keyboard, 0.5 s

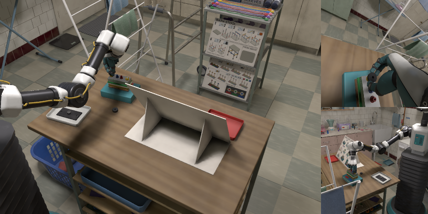R -247 864 1279, 0 100 0, -55 0 84, 21, tips 17 28 124, 23 65 124, 6 64 125, -10 41 57, -22 41 52. Base. Camera 993, 0 65 76, 100 1 0

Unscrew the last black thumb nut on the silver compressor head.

> r2 s1 e30 z7 thumb 0 -4 0 index 0 2 0 middle 0 3 0
